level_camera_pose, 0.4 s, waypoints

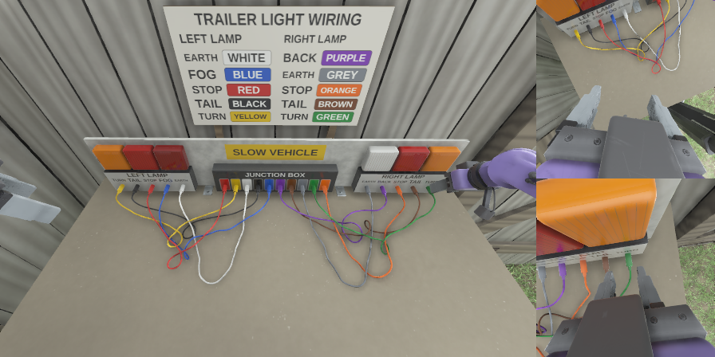R 515 521 458, -2 87 50, 100 1 2, 38. L -402 320 250, 20 93 31, 84 0 -55, 80. Base. Head 0 46. Camera 625, 0 72 69, 100 0 0
R629630365498587550600501502038 L399580312520593531584500445080 B500500500 E500500

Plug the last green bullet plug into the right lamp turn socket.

R616607339488589543596500527059 L399580312521593531583500445080 E499500
